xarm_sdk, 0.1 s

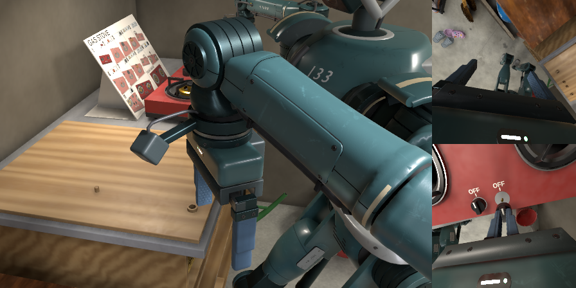R 59 -773 141, -1 0 -100, -41 -91 1, 11. L 315 272 269, 0 0 -100, 22 -98 0, 110. Base. Camera 378 643 586, -13 -87 -48, -99 15 0
right.set_servo_cartesian([58.7, -773.2, 141.4, 179.7, 0.2, -24.2])
right.set_gripper_position(83)
left.set_servo_cartesian([315.4, 272.1, 268.8, 179.8, 0.1, 12.5])
left.set_gripper_position(850)
base.move(0.0, 0.0, 0.0)

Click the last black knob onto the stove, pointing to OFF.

right.set_servo_cartesian([63.5, -774.8, 138.4, 179.7, 0.2, -24.3])
right.set_gripper_position(0)
base.move(-0.1, -0.2, 0.0)
